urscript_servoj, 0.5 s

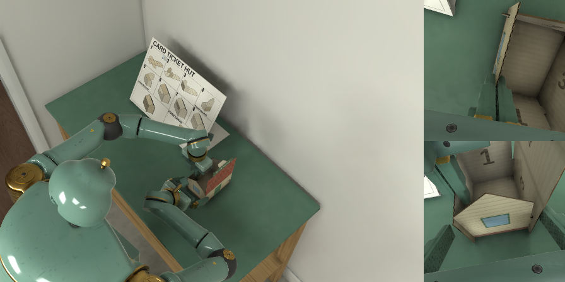R joints 64 13 -87 108 42 -122 -51, 513 -4 59, 81 -5 -59, -5 -100 2, 110. L joints 94 8 -96 65 -123 98 -156, 572 35 62, 0 1 -100, -6 -100 -1, 1. Torso joints 274. Base. Camera -83 -545 1483, 46 36 -81, 66 -75 4
servoj([1.1123, 0.2233, -1.5109, 1.8911, 0.7390, -2.1287, -0.8823]) # right
rq_move(0) # right
servoj([1.6389, 0.1441, -1.6714, 1.1418, -2.1518, 1.7105, -2.7178]) # left
rq_move(253) # left
set_torso([0.274])
set_base([0.000, 0.000, 0.0000])

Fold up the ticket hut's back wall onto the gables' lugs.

servoj([1.1097, 0.2207, -1.5088, 1.8906, 0.7385, -2.1372, -0.8781]) # right
rq_move(51) # right
servoj([1.6387, 0.1417, -1.6726, 1.1375, -2.1509, 1.7124, -2.7198]) # left
rq_move(255) # left
set_base([0.000, 0.000, 0.0001])
